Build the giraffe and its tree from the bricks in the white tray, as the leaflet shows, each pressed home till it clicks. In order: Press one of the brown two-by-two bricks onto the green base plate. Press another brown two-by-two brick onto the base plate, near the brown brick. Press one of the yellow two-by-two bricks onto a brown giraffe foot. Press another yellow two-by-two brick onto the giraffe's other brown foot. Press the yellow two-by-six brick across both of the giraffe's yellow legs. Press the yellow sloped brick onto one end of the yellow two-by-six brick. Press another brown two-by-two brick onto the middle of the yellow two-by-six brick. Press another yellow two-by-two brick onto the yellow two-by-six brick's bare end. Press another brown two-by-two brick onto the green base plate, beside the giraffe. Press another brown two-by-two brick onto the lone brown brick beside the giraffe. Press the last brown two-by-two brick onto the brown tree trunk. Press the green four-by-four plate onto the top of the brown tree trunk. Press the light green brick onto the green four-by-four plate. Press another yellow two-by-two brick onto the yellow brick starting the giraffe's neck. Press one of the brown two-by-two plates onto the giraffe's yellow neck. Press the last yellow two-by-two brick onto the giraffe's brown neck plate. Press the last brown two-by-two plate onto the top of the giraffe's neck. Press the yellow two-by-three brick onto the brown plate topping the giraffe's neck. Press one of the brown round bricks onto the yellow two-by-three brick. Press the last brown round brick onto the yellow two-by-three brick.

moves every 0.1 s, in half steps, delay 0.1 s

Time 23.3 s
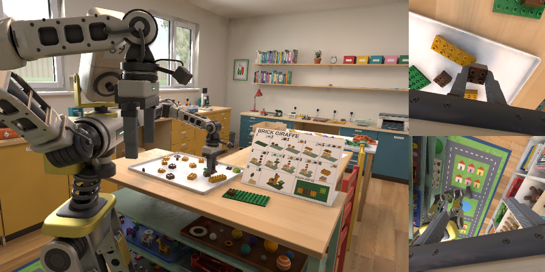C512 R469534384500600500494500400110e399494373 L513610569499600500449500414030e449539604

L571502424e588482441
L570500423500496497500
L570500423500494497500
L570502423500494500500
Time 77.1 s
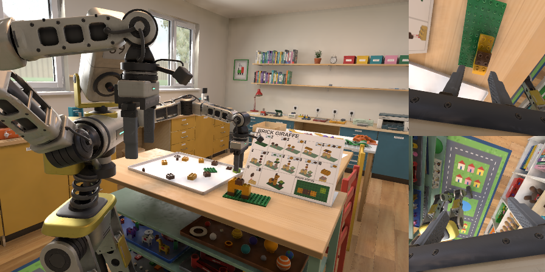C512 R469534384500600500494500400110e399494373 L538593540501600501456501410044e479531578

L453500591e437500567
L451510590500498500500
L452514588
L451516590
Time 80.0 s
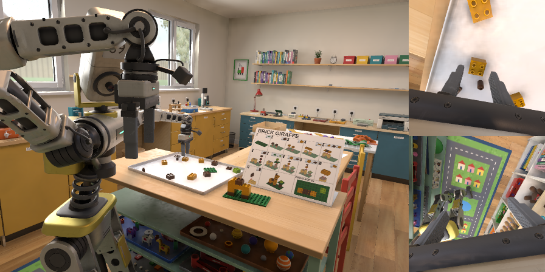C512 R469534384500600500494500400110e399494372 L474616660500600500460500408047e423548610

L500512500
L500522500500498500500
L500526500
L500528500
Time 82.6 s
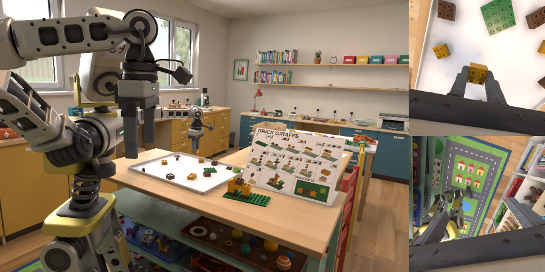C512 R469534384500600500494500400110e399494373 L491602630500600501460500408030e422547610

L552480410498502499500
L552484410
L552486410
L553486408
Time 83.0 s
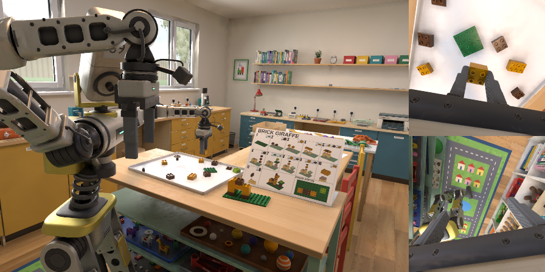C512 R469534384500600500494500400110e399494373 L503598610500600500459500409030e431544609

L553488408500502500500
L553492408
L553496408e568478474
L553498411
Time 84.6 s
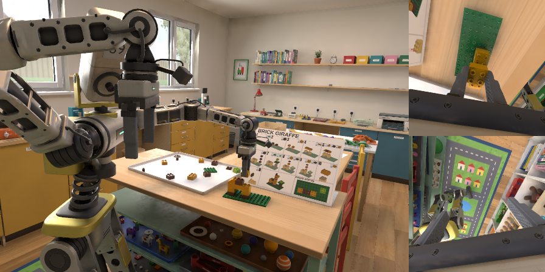C512 R469534384500600500494500400110e399494373 L547600533499600500457500410030e486537569

hold
hold
hold
hold
L500504500
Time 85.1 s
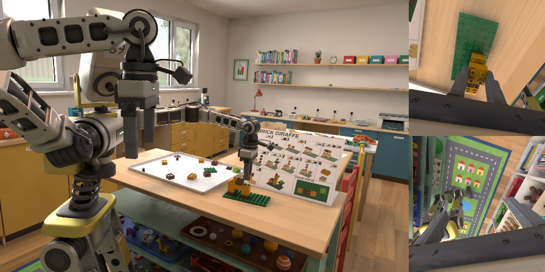C512 R469534384500600500494500400110e399494373 L548602531500600500457500410030e487538567

L503508500
L503514500
L500520500
L500520500
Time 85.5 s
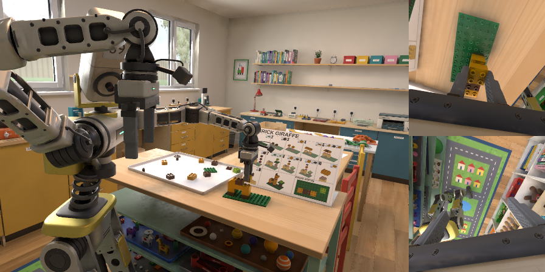C512 R469534384500600500494500400110e399494373 L549604531500600500457500410030e487539567

L499518502
L497512500
L497506500
L500504500
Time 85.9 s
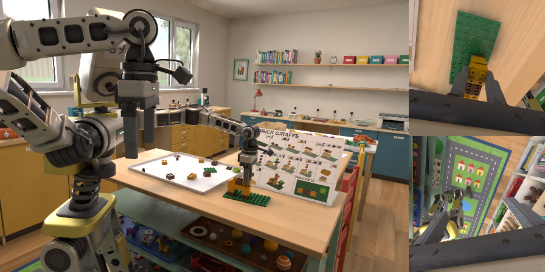C512 R469534384500600500494500400110e399494373 L548607531500600500457500410030e487541567

L500506500
L500510500
L500514500
L500518500
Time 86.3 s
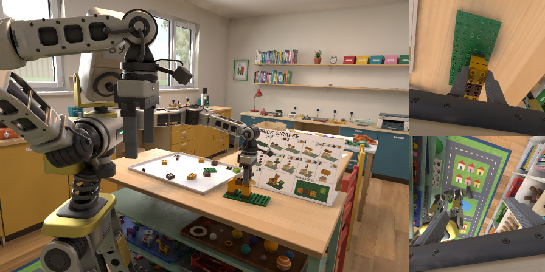C512 R468534384500600500494500400110e399494373 L548608531500600500457500410030e487541567

L500522500
hold
hold
L500510500
L500504500
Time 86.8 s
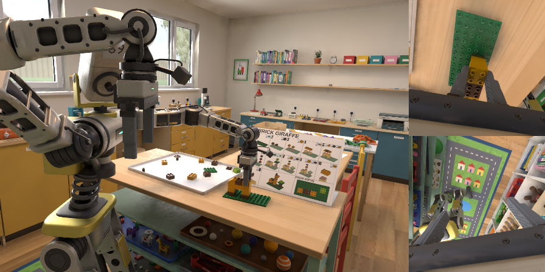C512 R468534384500600500494500400110e399494373 L548609531500600500457500410030e487542567

L500502500
hold
hold
L500502500500500500514
hold
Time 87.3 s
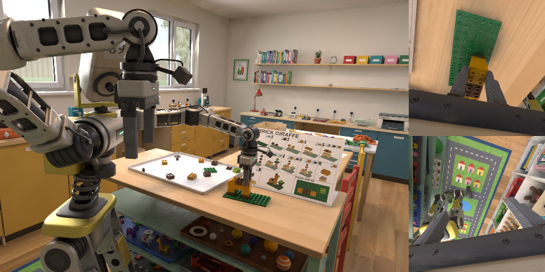C512 R469534384500600500494500400110e399494373 L548609531500600500457500410030e487542567

hold
hold
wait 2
L500474500
L495448503
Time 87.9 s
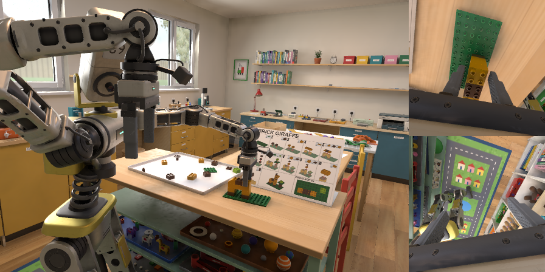C512 R469534384500600500494500400110e399494373 L548609531500600500457500410044e487542567

L471436518500492500500
L446440532500482500500
L424460545500474500500
L412482553500470503500
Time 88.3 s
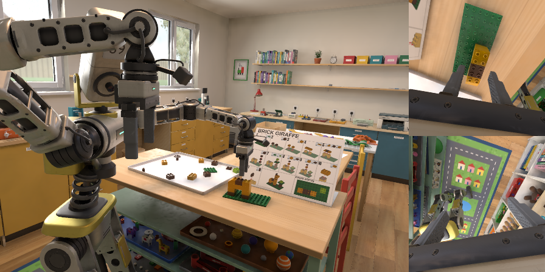C512 R469534384500600500494500400110e399494373 L542597534501600500463500407044e482536575

L408498555500466503500e430492577
L408504555500466500500
L405508555500466500500
L405510555500466503500
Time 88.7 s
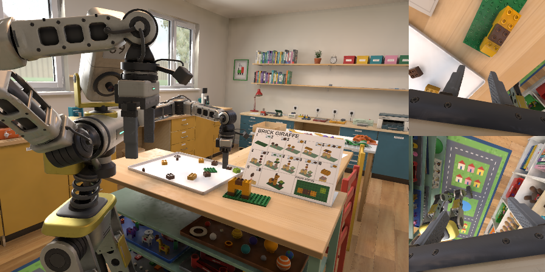C512 R469534384500600500494500400110e399494373 L523595546501600500486500401044e467534592

L408514555500466503500
L408520555499466502500
L408524555500466500500
L409526553502466501503
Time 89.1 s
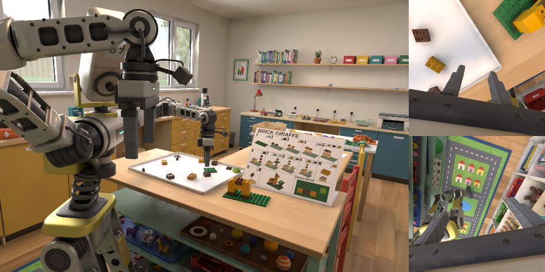C512 R469534384500600500494500400110e399494372 L500598560501600500515500401044e441541607

L412530553500466503500
L412532553499466502500
L413534552500468500500e380538502
L414536550502468501500e384538490
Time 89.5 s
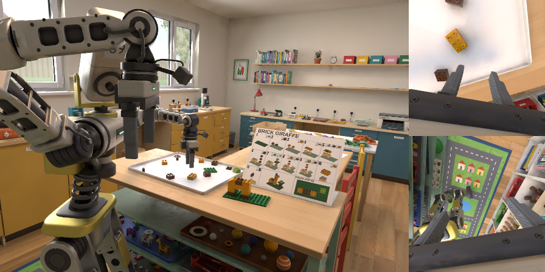C512 R469534384500600500494500400110e399494373 L482604570500600500537500407047e422547610

L420536547502470501500
L429536542500472500500
L448536529500480500500
L469530518500490503500
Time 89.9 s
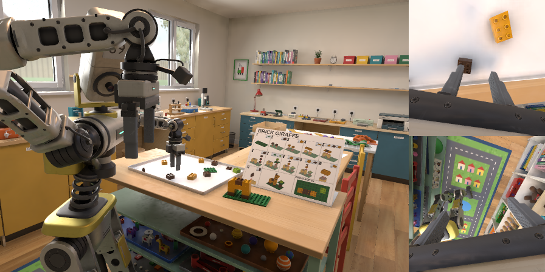C512 R469534384500600500494500400110e399494373 L465612580501600500558500418047e397554606

L486518509500496503500
L496506505500498500500
L500500500
hold
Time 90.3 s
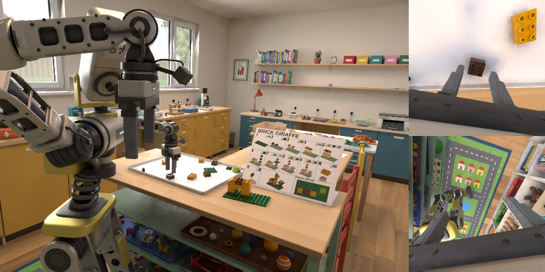C512 R469534384500600500494500400110e399494373 L460616583500600500562500422047e392554604

L500502500
L499512502
L497522500e498506499
L498526499
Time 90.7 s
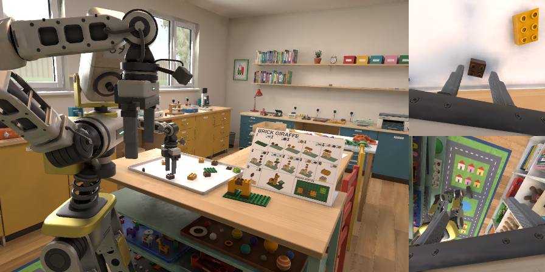C512 R469534384500600500494500400110e399494373 L460618583500600500562500422047e392554604

L500526500
L500522500
L500516500
hold
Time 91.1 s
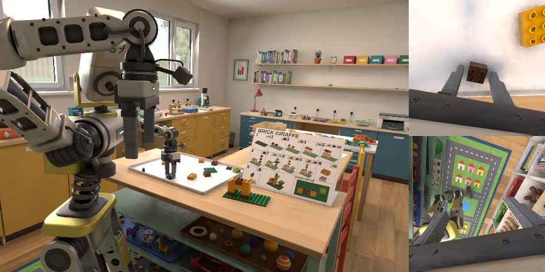C512 R469534384500600500494500400110e399494372 L460623583500600500562500422047e393554605

L500502500
hold
L500500500500500500460
L500500500500500500460
L500500500500500500463
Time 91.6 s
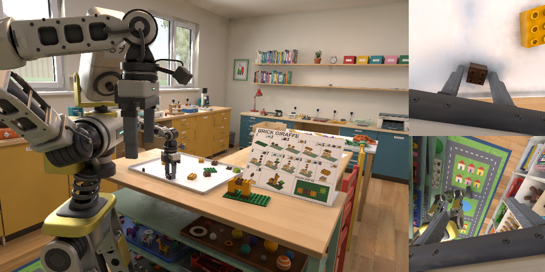C512 R469534384500600500494500400110e399494372 L460624583500600500562500422036e393554605

hold
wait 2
L500488500
L500474500
L500460500
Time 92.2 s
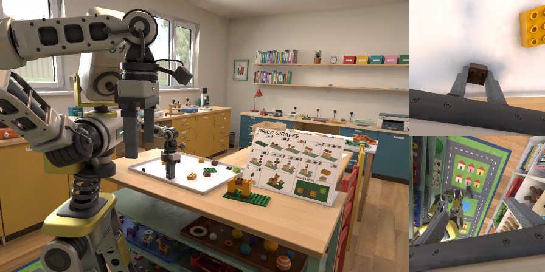C512 R469534384500600500494500400110e399494372 L460623583500600500562500422030e393554605

L500452500e493506496
L500454500e494506498
L500460500e496504499
L500478500
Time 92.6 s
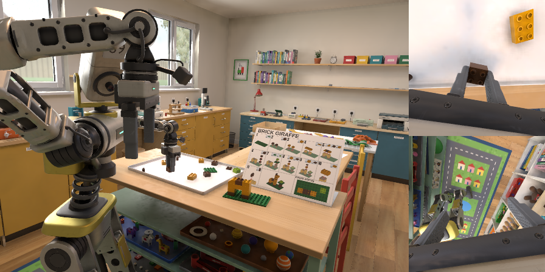C512 R469534384500600500494500400110e399494373 L460613583500600500562500421030e391554604

L500494500
hold
hold
B499500495
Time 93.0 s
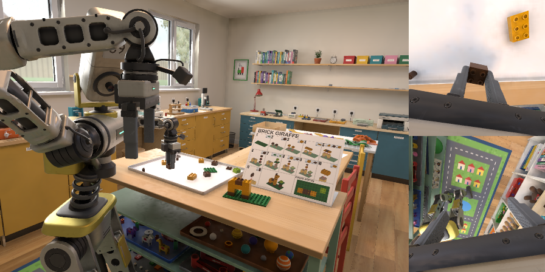C512 R469534384500600500494500400110e399494373 L460610583500600500562500422030e391555604

B499500482
R498500499 B500500465
L501500498 B501500451
B500500442
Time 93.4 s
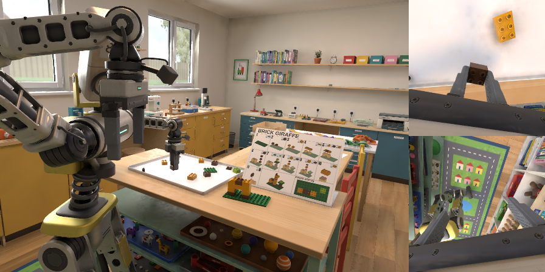C512 R461534379500600500487500401110e393494373 L467610578500600500556500417030e398555604

R498500499 L501500498 B500500439
B500500443
B500500454
R502500501 B500500470
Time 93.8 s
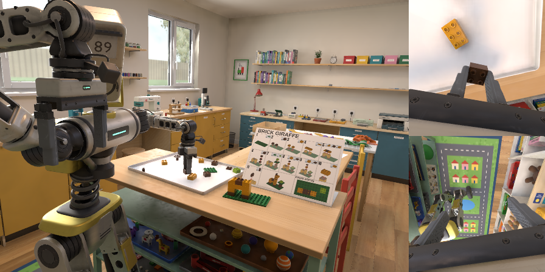C512 R442534371500600500470500405110e374494377 L484610565500600500540500409030e420555604

L499500502 B500500488
R504500502
L499500502
hold
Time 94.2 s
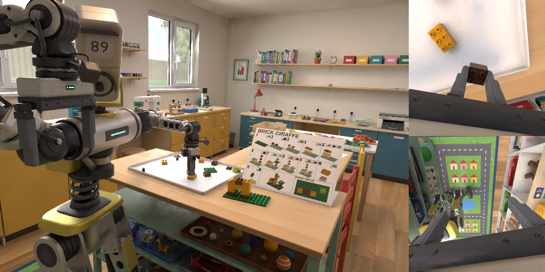C512 R438534370500600500466500406110e368494378 L487610563500600500537500407030e427555602

hold
hold
L521492492500506500500
L543482482500512500500
L567472473500518500500
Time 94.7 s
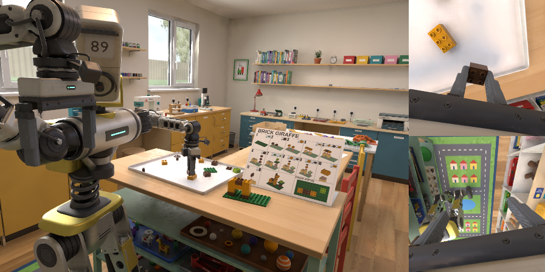C512 R438534370500600500466500406110e368494378 L488610562500600500536500407030e429554603

L580466468500522500500
L586466465500524500500
L586466465500526500500
L588464465499526497500
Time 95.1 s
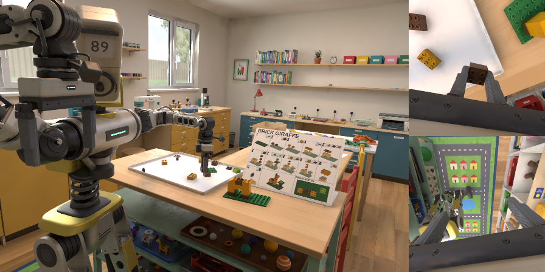C512 R438534370500600500466500406110e368494378 L505603555499600500520500402030e450549602

L588466465499524497500
L586468465500524500500
L587470463500526500500e581468453
L589472464501526498500e576464449
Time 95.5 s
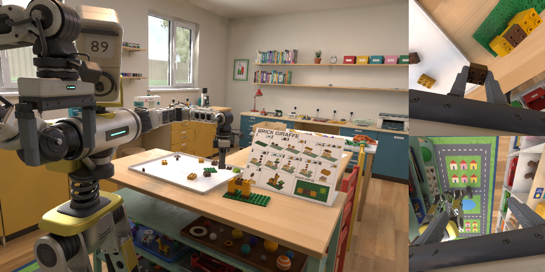C512 R438534370500600500466500406110e368494378 L524595548499600500501500400030e470543595

L591474464501524498500
L591482464501524498500
L592492463499526497500
L591508464499526497500
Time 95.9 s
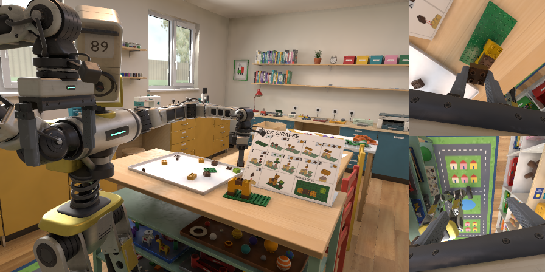C512 R438534370500600500466500406110e368494378 L544590540499600500482500402030e486536582

L586528466501524498500
L569556474501524498500
L550578481501524498500
L528586491501514498500
